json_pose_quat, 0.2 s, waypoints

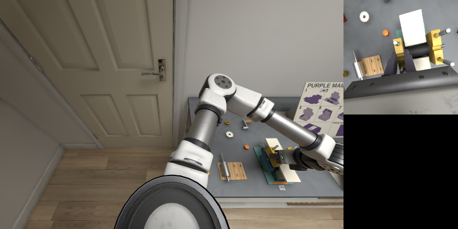R 487 -441 110, 42 1 -91, 0 -100 -1, 18. Base. Head 0 50. Camera 247 0 671, 64 0 -77, 0 -100 0
{"arm": {"position": [0.487, -0.441, 0.110], "rotation": [0.005, -0.976, 0.000, -0.216], "gripper": 0.018}, "base": [0.000, 0.000, 0.000], "head": [0.001, 0.874]}

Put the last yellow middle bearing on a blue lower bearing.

{"arm": {"position": [0.488, -0.439, 0.103], "rotation": [0.012, -0.975, 0.002, -0.220], "gripper": 0.000}}
